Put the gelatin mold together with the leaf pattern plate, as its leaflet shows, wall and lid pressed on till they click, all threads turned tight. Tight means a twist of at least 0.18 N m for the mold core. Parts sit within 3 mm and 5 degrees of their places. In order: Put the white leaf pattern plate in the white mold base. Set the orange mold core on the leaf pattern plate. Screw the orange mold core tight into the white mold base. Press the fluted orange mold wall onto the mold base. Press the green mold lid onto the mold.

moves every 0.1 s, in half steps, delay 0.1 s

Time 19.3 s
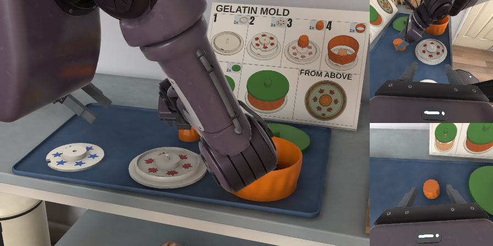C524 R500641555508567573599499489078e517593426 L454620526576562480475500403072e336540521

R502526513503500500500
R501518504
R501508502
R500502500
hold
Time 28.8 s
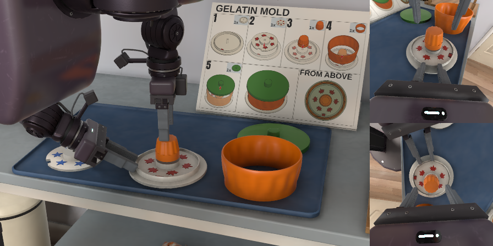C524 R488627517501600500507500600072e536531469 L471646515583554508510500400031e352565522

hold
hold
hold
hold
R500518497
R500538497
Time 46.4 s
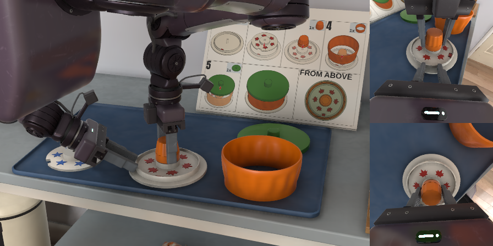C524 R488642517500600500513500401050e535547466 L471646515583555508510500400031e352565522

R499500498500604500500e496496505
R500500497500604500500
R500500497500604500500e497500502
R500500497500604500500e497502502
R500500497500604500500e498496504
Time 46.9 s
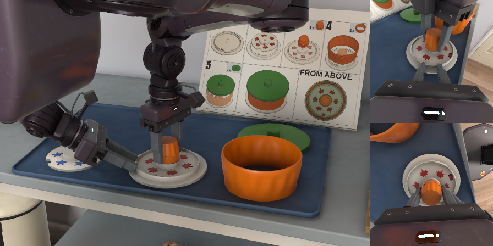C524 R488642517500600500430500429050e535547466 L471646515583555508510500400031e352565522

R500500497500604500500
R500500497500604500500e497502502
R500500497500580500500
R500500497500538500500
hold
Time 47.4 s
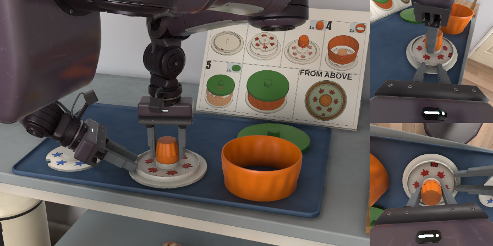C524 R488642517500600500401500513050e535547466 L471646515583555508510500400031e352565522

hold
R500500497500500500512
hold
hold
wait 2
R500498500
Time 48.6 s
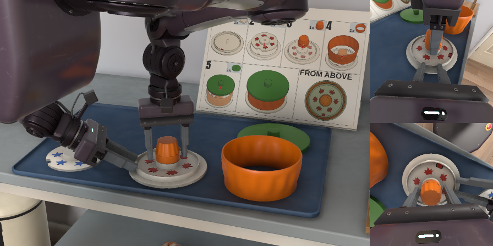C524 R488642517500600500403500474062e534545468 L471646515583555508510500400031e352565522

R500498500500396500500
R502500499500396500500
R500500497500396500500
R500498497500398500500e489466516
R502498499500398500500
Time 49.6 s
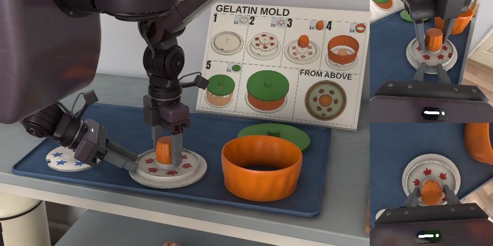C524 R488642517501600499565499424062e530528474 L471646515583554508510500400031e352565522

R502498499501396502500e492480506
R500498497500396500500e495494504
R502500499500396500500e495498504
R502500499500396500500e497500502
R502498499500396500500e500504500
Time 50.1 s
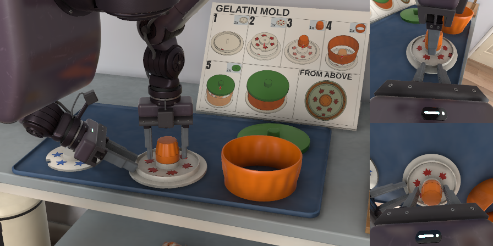C524 R488642517500600500599500514062e527524476 L471646515583555508510500400031e352565522

R500500497500396500500e504502499
R500500497500398500500e498500501
R502500499500398500500e497498502
R500498497500396500500e500502500
R502498499500402500500e500504500
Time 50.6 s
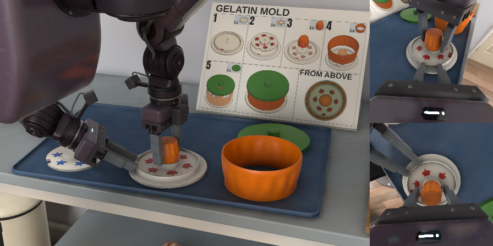C524 R488642517501600500542500591062e527524476 L471646515583555508510500400031e352565522

R500500497498440501500
hold
R502500499500498500500
R502500499500500500494
hold
hold
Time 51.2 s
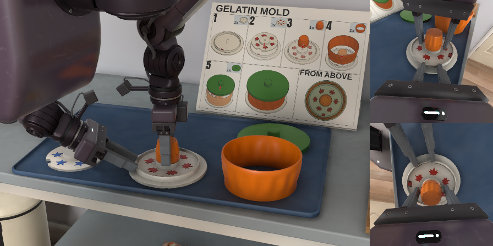C524 R488642517500600499507501600062e527524476 L471646515583555508510500400031e352565522

hold
R500498497501500502494
hold
R502498499502500499494
hold
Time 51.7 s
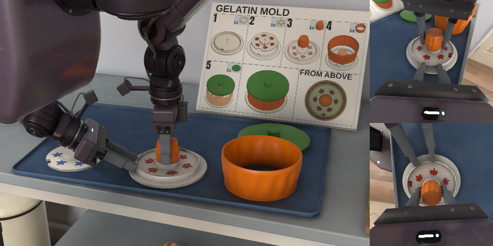C524 R488642517500600500507500600051e527523476 L471646515583555508510500400031e352565522

R502498499500506500494
R502500499500542500500
R502498499500580500500
R502498499500596500500
R500500497500600500500
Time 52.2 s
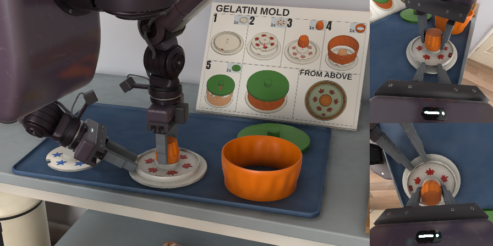C524 R488642517500600500538500593051e529527475 L471646515583555508510500400031e352565522

R500498497502600499500
R500498497502598499500
R500500497500598500500
R500500500500598500500
R499500498500598500500
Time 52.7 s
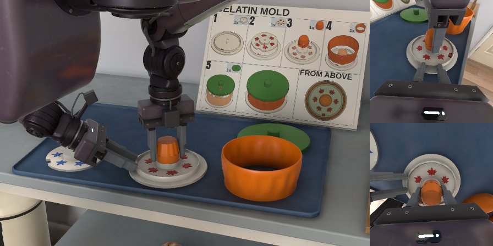C524 R488642517500600500597500523051e533536471 L471645515583555508510500400031e352565522

R499500498502600499500e502524493
R499500498500598500500
R499500498500598500500
R499498498499598498500
R499500498500598500500
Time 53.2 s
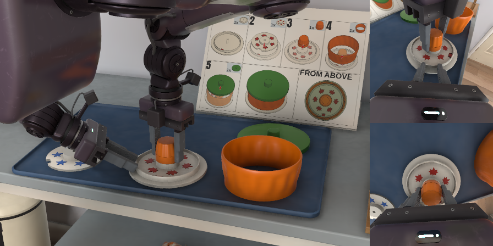C524 R488642517500600500575500434051e535543468 L471646515583555508510500400031e352565522

R499500498500600500500
R499500498500598500500e495502504
R499500498500598500500
R499498498500600500500e496496505
R499498498500598500500
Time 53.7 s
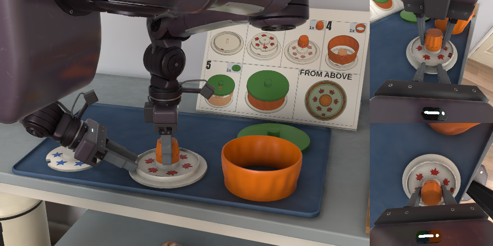C524 R488643517500600500490500401051e535547466 L471646515583555508510500400031e352565522

R499498498500598500500e496496505
R499500498500600500500
R499498498500598500500e498502501
R500498500501598502500e498500501
R500498500501594502500e498500501
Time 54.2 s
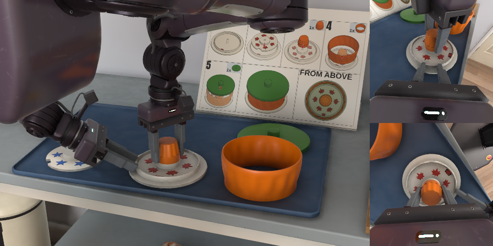C524 R488643517501600500413500451051e535547467 L471646515583555508510500400031e352565522

R500498500500570500500e498494504
R500498500500546500500
R500498500501536502500
R501498502501532502500
R501498502500522500500
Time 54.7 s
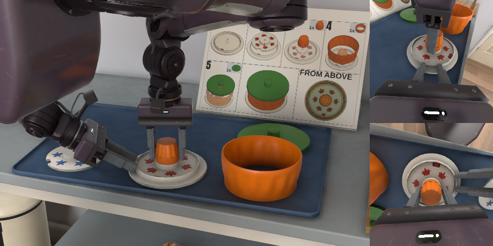C524 R488643516500600499400500508051e535547466 L471646515583555508510500400031e352565522

hold
hold
R501500502502504499519
hold
hold
hold
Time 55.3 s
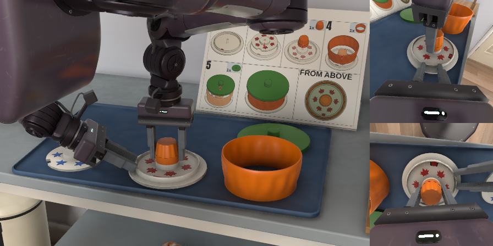C524 R488643516500600499401500516051e535548466 L471646515583555508510500400031e352565522

hold
hold
R500498497
hold
hold
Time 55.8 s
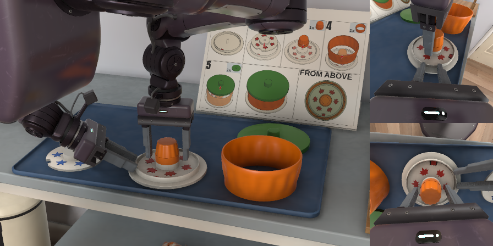C524 R488643517501600500401501517070e535548466 L471646515583555508510500400031e352565522

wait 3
R502500499
hold
hold
R500500497501458502500e500482507 L488482497
R500500497501414502500 L478456497501498504470
R500498497500402500500 L477438503501492504500
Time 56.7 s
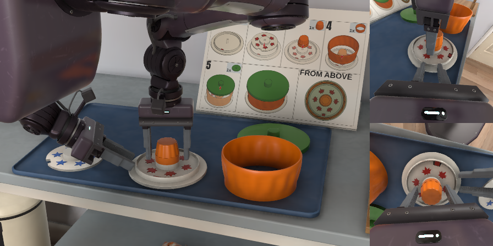C524 R489643517500600500400500495070e535547467 L469643515583556508510500401031e350563522

R499498496500402500500 L475442507498482507500
R500498497500402500500 L474450509496474508500
R500498497500402500500e490468517 L475458514497470510500
R500498497500400500500 L475460517497468512500
R502500499500402500500 L473458518497466512500
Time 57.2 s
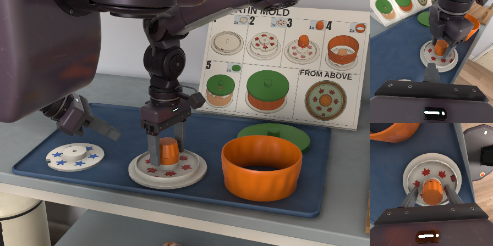C524 R488643517500600500446500416070e534539470 L462629518575562524531499405000e342556521

R502500499500402500500 L473460518496466511500
R500498497500402500500 L476466515496470511500
R499498496500402500500e486472515 L481476512497476510500
R502498499501400502500 L486482508499482506500
R500498500501402502500 L492490503500490503500
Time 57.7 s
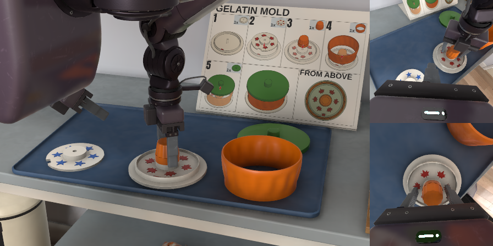C524 R488643517500600500538499407070e531532473 L455620523559570540556500417000e339552520

R500494497500408500500e484466515 L499496498
R500470497500444500500
R503442498502482499468
R520434487506496495500
R545440476514498492500
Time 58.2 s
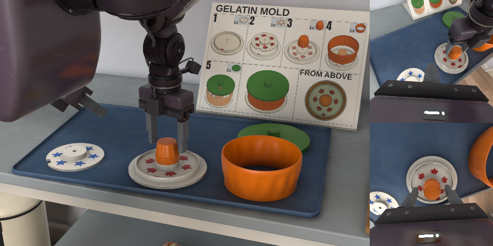C524 R490633516502600502581499441070e532519472 L454619523558571541558500419000e340552520

R569464465520498487500
R587486456525498483500e566500428
R595494453528496481500e577526406
R595496453530496480500e577542386
R592496453529496478500e566550372
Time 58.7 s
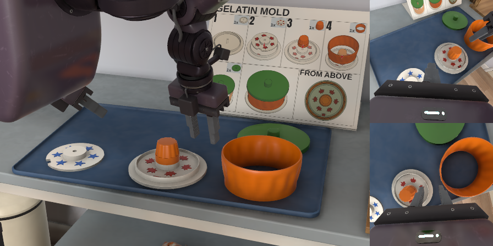C524 R511627507515596524582502443038e547517456 L455619523558571541558500419000e340552520

R592494453527496479500e555554351
R591492454528496481500e536546329
R588494454528496481500e514540319
R586492455528496481500e489530323
R587490456527496479500e473516345
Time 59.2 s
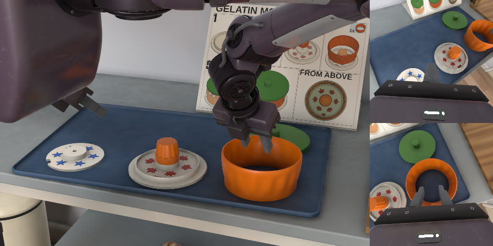C524 R536626495529582549585502447038e560530412 L455619523558571541558500419000e339552520

R573490464522496483500e469506390
R552494473518498487500e476504435
R530496487511498492500
R512496496
hold
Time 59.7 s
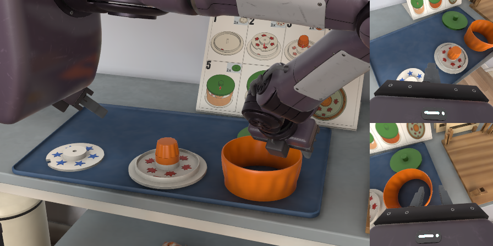C524 R552624488537570561586500449038e555532386 L455619523558571541558500419000e340552520

hold
hold
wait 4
R497498500 L497500500
R494498499 L496500501
hold
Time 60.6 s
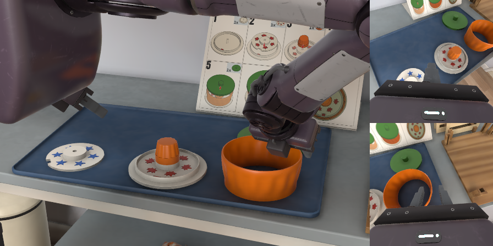C524 R552624488537570562586500449038e555532385 L455619523558571541558500419000e339552520

hold
hold
R507522512
R514542525502498499500
R515546526 L499500498
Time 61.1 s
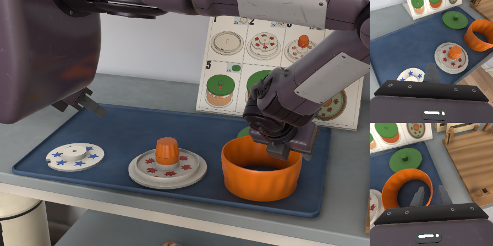C524 R552628490536570562586500449038e556533388 L454619523557571541558500419000e339552520

R513538520
R507522512
R501510504
R500504500
hold
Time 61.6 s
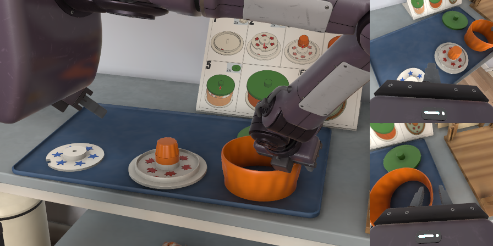C524 R555635494536569562586500450038e558536397 L454619523557571541558500419000e339552520

hold
R497498500500500500462
hold
R499498498
hold
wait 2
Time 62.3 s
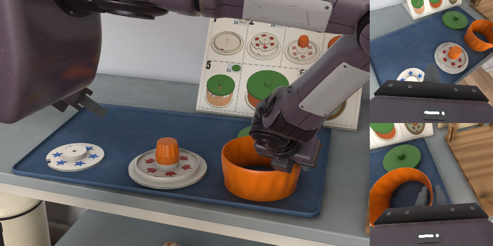C524 R555635494536569562586500450007e558537397 L454619523557571541558500419000e339552520

hold
hold
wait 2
R497470500
R493440500
R480424507501496502500
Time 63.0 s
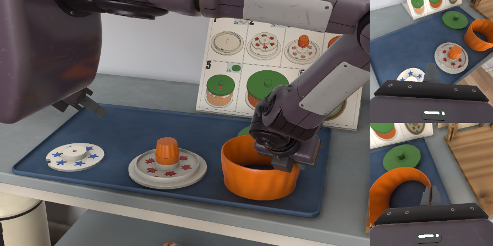C524 R555633494536569562587500450004e558536396 L455619523557571541558500419000e339552520

R458424517501492502500
R435442530500488500500
R419464539502484499500
R410478543502484499500
R406486541500484500500
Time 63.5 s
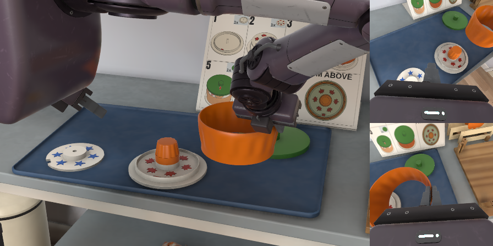C524 R539616501530569566591500459004e558534397 L454619523557571541558500419000e339552520

R406490541500482500500
R406492541501482502500e509510581
R411498538501482502500e503512580
R423508534500482500500
R447534523
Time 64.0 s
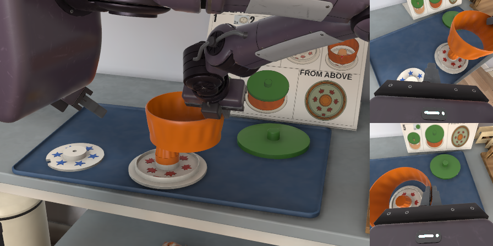C524 R516615511520569570596500473004e560537414 L454619523557571541558500419000e339552520

R473552511501496502500
R488552501
R496538498
R499522498
R500510497
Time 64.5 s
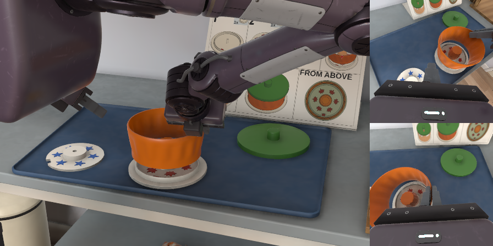C524 R508626515516569571598500479004e558543424 L454619523558571541558500419000e339552520

hold
R499500498
hold
hold
hold
R499506496499502498500 L521506494
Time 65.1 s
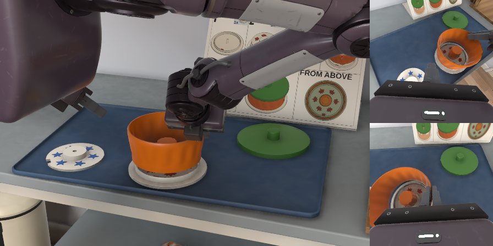C524 R508628515516569571598500479004e558544425 L454619523558571541558500419000e339552520

R500512493 L541512491
R501516494 L553516490
R502516496 L556516491
R500516497 L548514491
R498514497 L534510492
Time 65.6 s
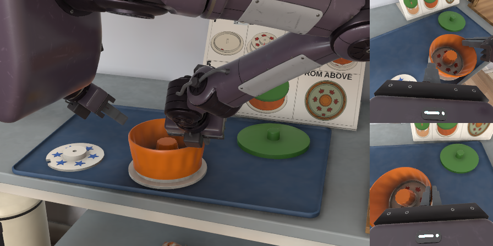C524 R508632514517569570597499478004e557545426 L467623522558571541558500419000e350561524

L518504494
R499500498 L505500496
R499500498
hold
L499502498
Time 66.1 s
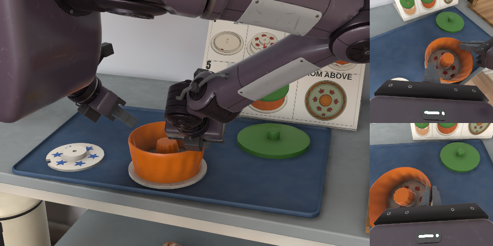C524 R508633514517569570597499478004e557546427 L470624521557571541558500419000e355564525

L499514498
L498526497
R500504500 L499522498
R498508501498500501500 L500512500
R498514501 L500508500500500503500
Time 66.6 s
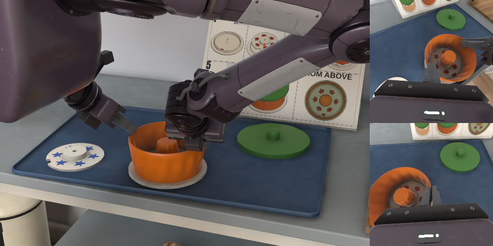C524 R508633514517569570597499478004e557546427 L470628521558570541558500419000e356565525

R500516503 L500512500
R500516503 L501514502
L501516502
hold
R500514503 L501514502
R498506501 L498502501
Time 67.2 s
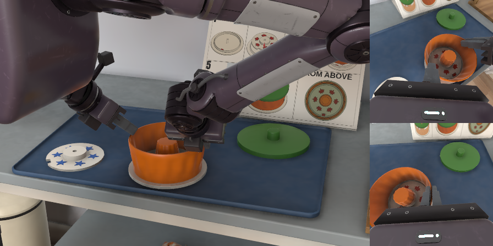C524 R508633514517569570597499478004e557546427 L470628521557571542558500419000e357565525

R497498500e501494504 L494488499500500500500
R499490498500500500500 L474474495
R499484498 L453466488
R496484498 L451470485
L463478488
